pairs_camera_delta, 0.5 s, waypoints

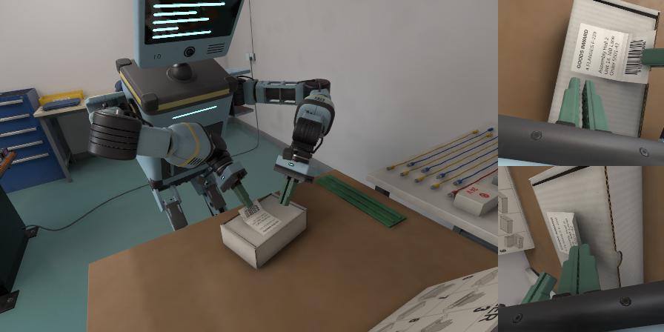R -3 114 796, 54 82 -16, -41 43 80, 0. L 102 100 763, -30 95 9, -68 -28 68, 6. Base. Camera 575, -9 -88 -46

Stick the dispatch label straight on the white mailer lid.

R: position x=+0 y=+0 z=+0 rotation rx=+0.0 ry=+0.0 rz=+0.1 grip=-1 | L: position x=-32 y=+40 z=-12 rotation rx=-0.1 ry=+0.0 rz=+0.0 grip=+2 | base forward=+0 left=+0 turn_left=+0.0
